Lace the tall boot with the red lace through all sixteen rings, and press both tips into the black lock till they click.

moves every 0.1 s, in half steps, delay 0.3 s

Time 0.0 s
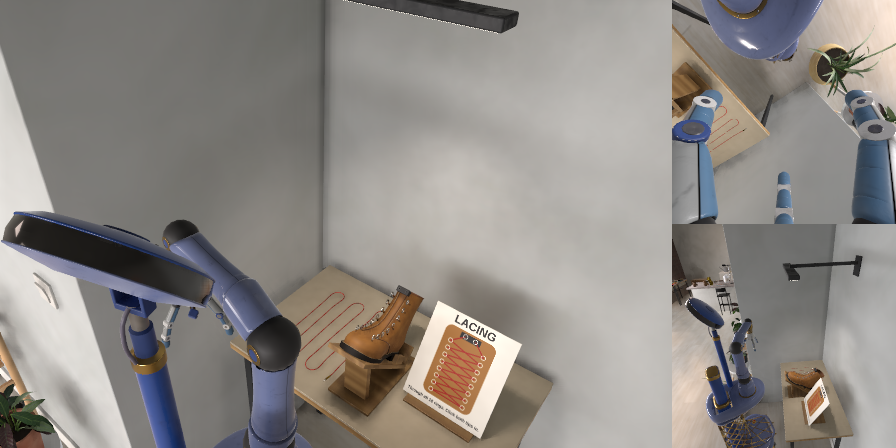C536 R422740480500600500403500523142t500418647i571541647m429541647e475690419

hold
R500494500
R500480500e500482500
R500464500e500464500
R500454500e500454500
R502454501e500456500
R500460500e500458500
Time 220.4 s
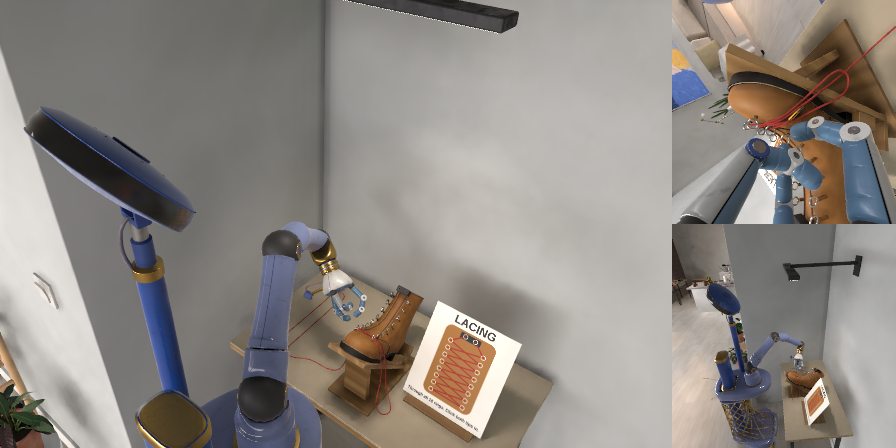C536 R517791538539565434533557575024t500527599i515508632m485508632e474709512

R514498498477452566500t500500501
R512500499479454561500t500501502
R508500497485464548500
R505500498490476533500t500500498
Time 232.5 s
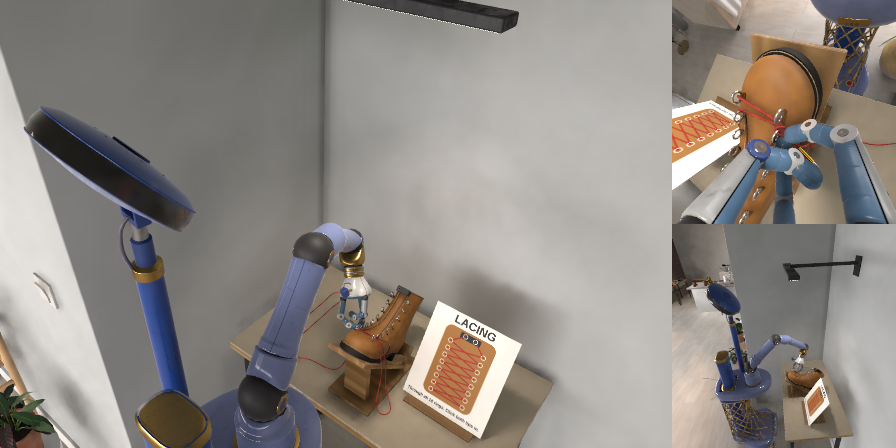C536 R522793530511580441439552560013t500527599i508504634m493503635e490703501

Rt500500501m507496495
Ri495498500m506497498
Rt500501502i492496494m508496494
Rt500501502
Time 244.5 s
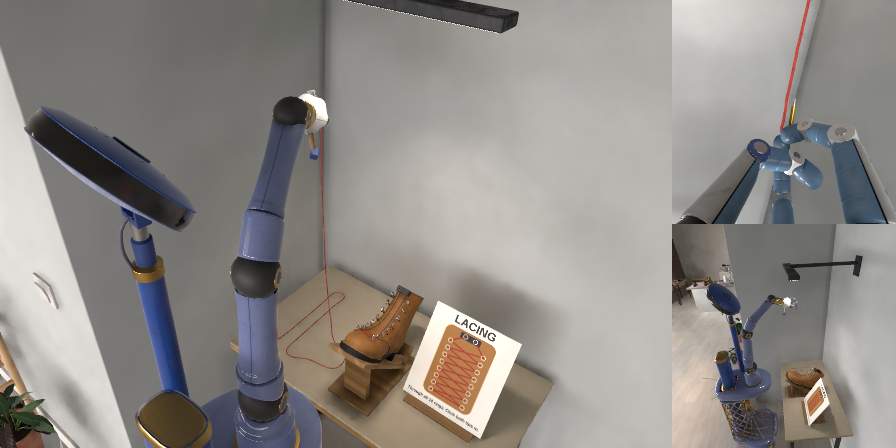C536 R493649566519542589406481529011t500528598i507501632m495500633e465678453

R536590538474490484500
R536588538475490487500t500500501
R537588539475490487500t500501502
R537588539474490484500t500501502
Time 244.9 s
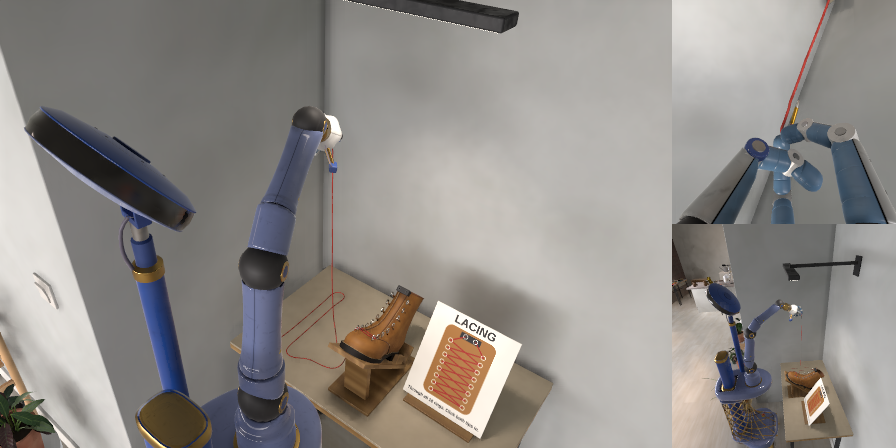C536 R501668574518556581403497524010t500527598i507501632m495500633e468678459

R536590538474488484500
R536590538473488486500t500499498
R536590536473490486500t500499499
R535590533476488485500t500499498
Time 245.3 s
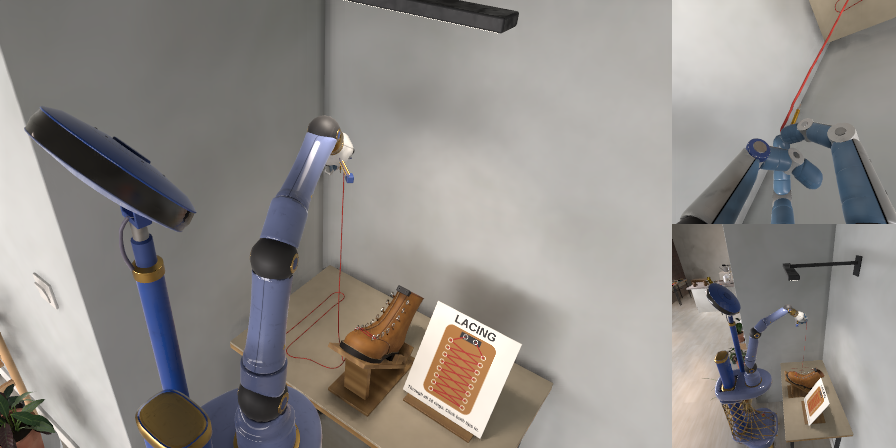C536 R509690583519570569402513513011t500528600i508501632m495500633e473681469

R534592526477484488500
R535594516476482489500
R534596511477480492500t500500501
R532598508477478492500
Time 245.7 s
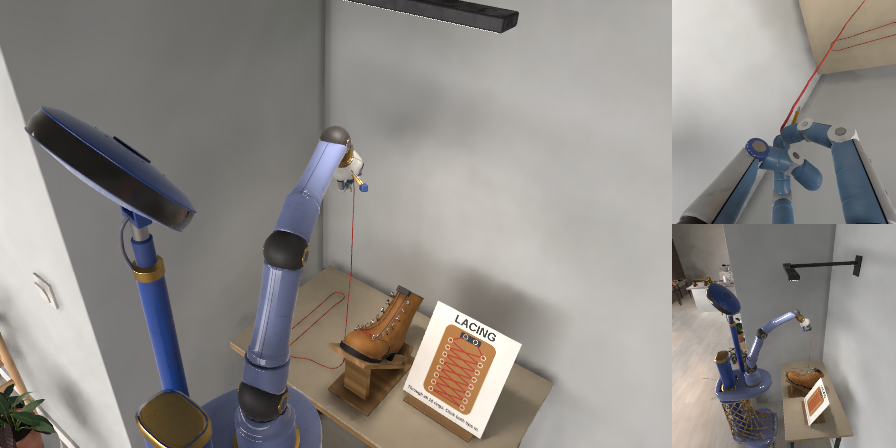C536 R516708589520578559403523502010t500527598i508501632m495500633e478686480

R532598506477476492500t500501502
R525572503483482494500t500501502
R511532500
Rt500500498
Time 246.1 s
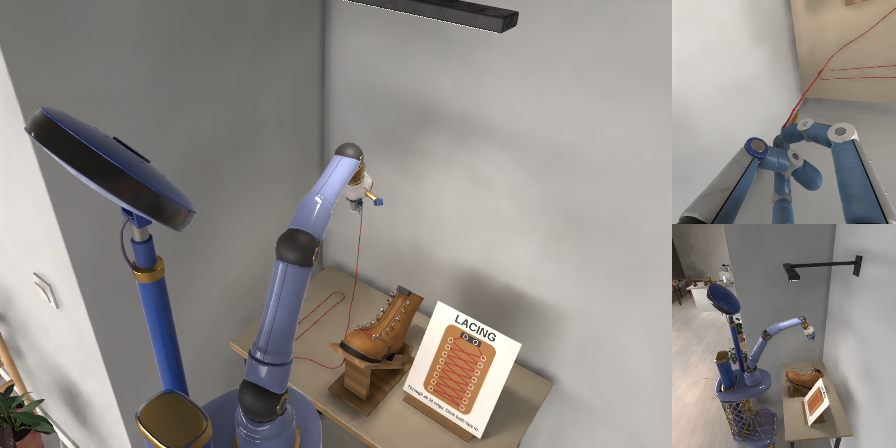C536 R523729590516587547406528482010t500527599i508501632m495500633e484690487

R498498499500500500500t500499499
Rt500499499
Rt500499499
R501504498t500500499
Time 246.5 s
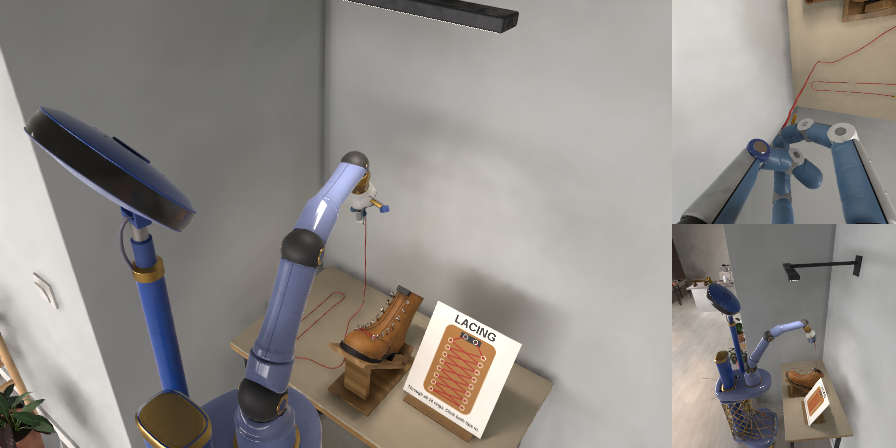C536 R525733590516588545407528477011t500528599i508501632m495500633e485692488

R513536501492492499500
R526574505483482494500t500501501
R533596508477476492500
R532598508477476492500t500501502
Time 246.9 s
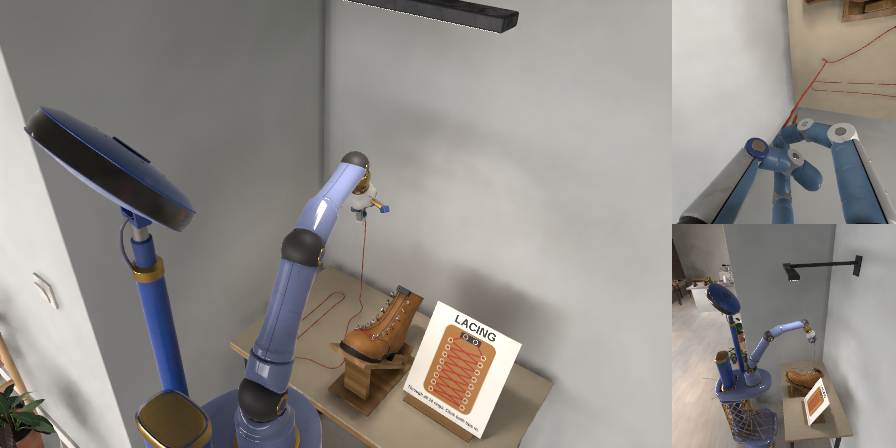C536 R526738591515590542408528472010t500527598i508501632m495500633e486693490

R523598504478480495500
R513602501479484497500t500499499
R501602498483488499500
R491602496486492502500
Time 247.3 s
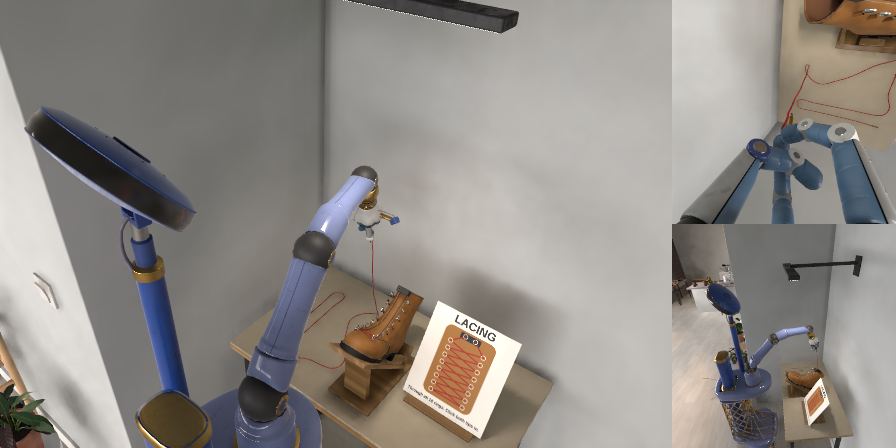C536 R532757592513594530415526455011t500528600i508501632m495500633e492701498

R487602494488494503500t500500499
R485602493485494504500
R483604494485494504500t500500501
R481600494488496503500t500500501
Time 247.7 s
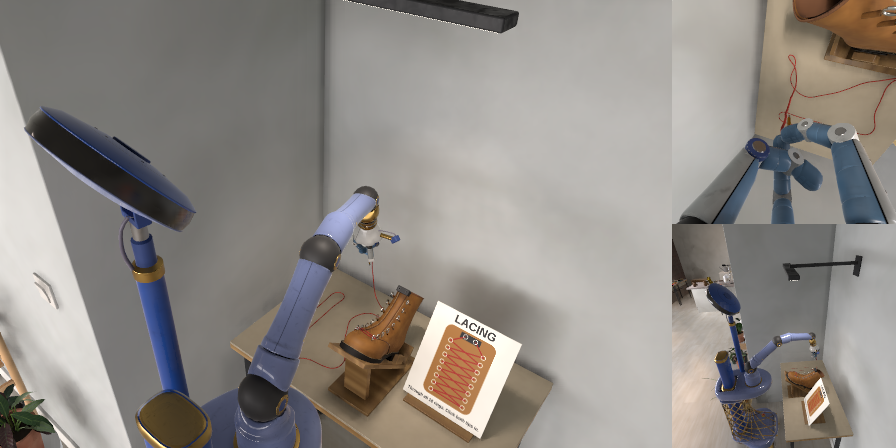C536 R531779591510597520418519447010t500527598i508501632m495500633e495708504

R472594483488496503500t500500502
R461582474489496504500t500501502
R450564464492498503500t500501501
R441550456494500504500t500500498
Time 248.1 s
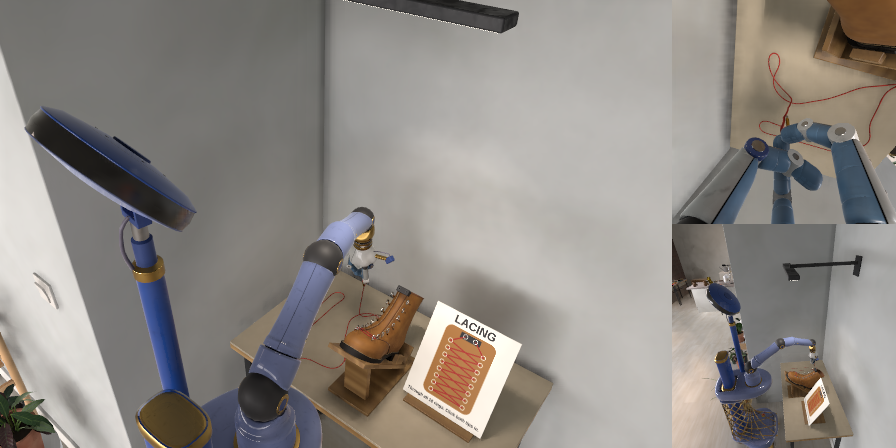C536 R527801589507599510419511442010t500527599i508501632m495500633e496716510

R436544452496500505500t500499499
R436542452496500505500t500499499
R436540452496500505500t500499499
R434540451496500505500t500500499
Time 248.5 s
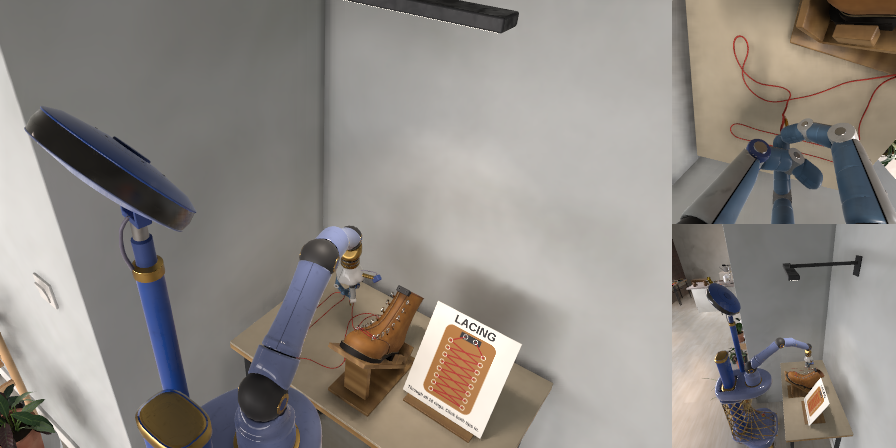C536 R515814580504600505420506441011t500528599i508501632m495500633e493712509

R436540452494500504500
R441540456t500501501
R462542472497500503500t500501502
R493540492497500503500e498522519
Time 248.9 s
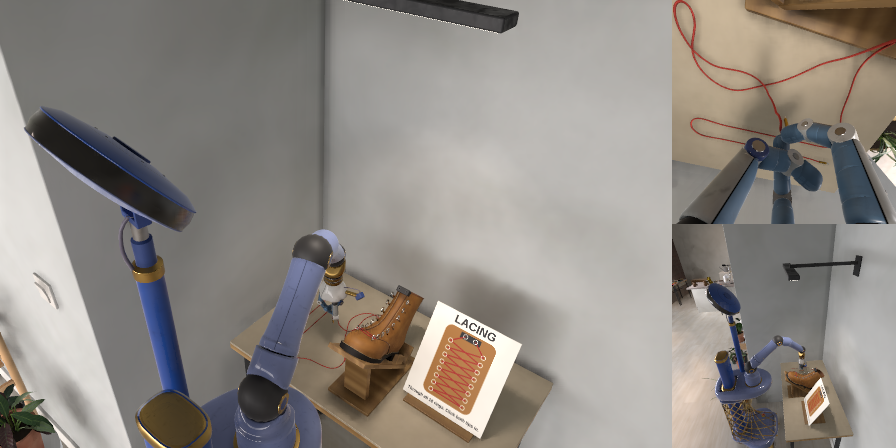C536 R499824569501600502420502441010t500527598i508501632m495500633e488709507

R517536510
R528530521t500499499
R535526525
R537524525
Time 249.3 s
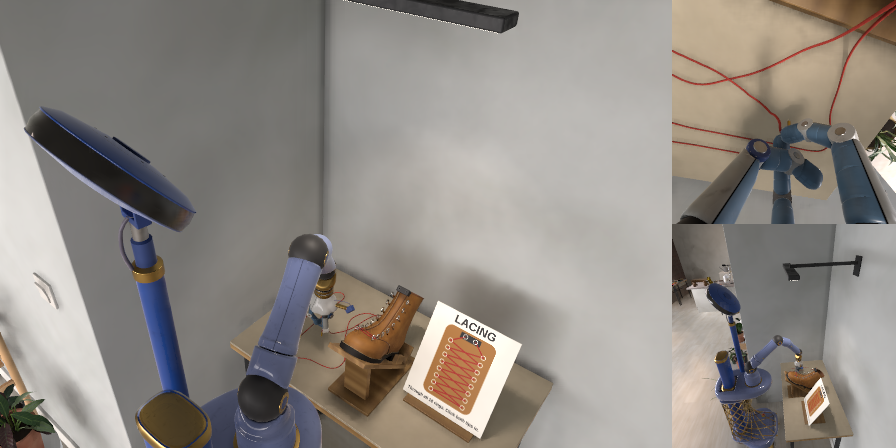C536 R498832568500600500420500441011t500528600i508501632m495500633e488712510

R534524526t500500499
R533526524
R530532522
R525538518t500500501
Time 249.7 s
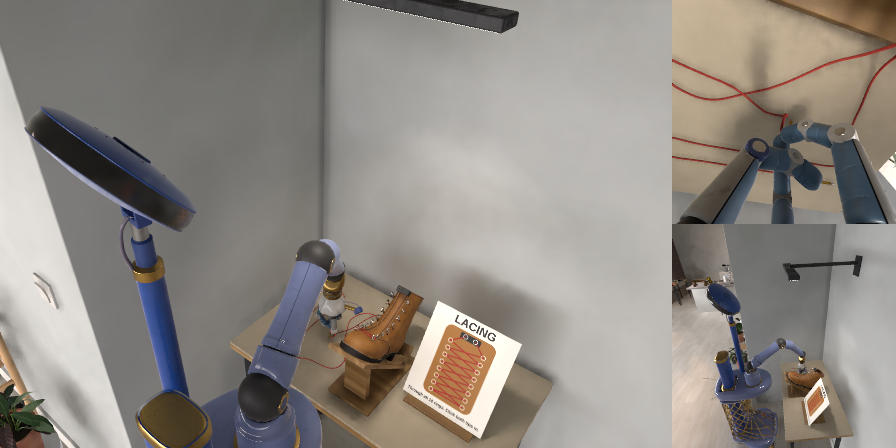C536 R505837573500600500420499440010t500527599i508501632m495500633e492720514

R517540512t500500502
R510536507
R505522502
R502508501t500500498
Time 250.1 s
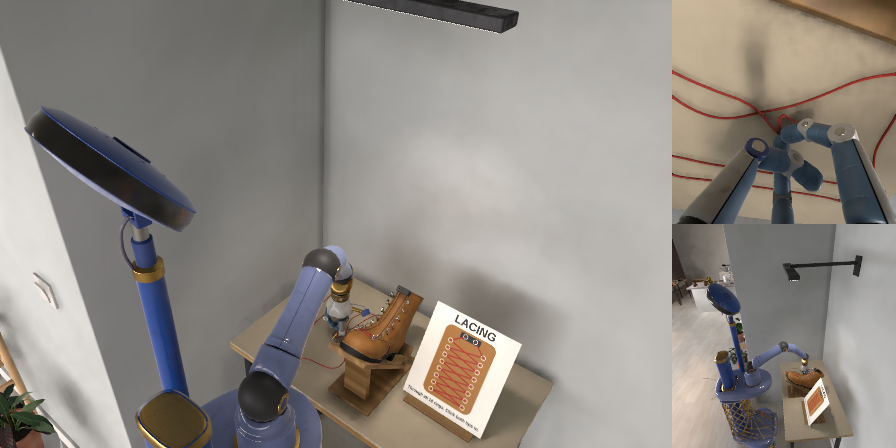C536 R510844577500600500420499441010t500527599i508501632m495500633e495729518

hold
hold
hold
hold
